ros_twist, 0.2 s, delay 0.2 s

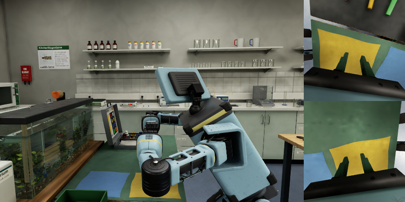R 382 -30 82, 0 1 -100, -100 -2 0, 37. L 382 151 83, 1 -1 -100, 100 2 1, 37. Base. Camera 314 1072 579, 6 -99 -12, -100 -6 -1

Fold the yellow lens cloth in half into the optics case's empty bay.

right_twist: {linear: {x: -0.002, y: 0.008, z: -0.097}, angular: {x: 0.00, y: 0.00, z: 0.00}}
right_gripper: {position: 0.037}
left_twist: {linear: {x: -0.007, y: 0.004, z: -0.095}, angular: {x: 0.00, y: 0.00, z: 0.00}}
left_gripper: {position: 0.037}
cmd_vel: {linear: {x: 0.000, y: 0.000}, angular: {z: 0.00}}
